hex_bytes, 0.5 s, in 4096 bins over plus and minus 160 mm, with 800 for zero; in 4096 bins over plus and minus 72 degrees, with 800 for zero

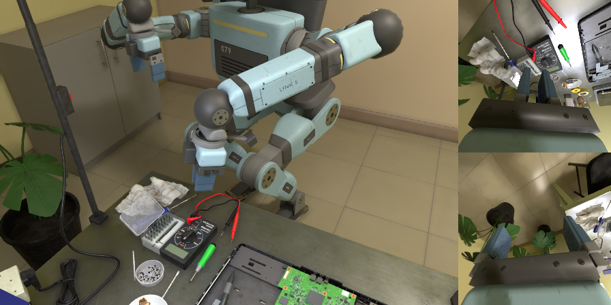R -248 393 976, 0 100 0, 68 0 -74, 94. L -74 491 590, -19 98 -6, 29 0 -96, 18. Camera 629, -2 58 82, 100 4 0

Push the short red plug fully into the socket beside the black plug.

80180280080080080000084D80579880181C7FFCFA
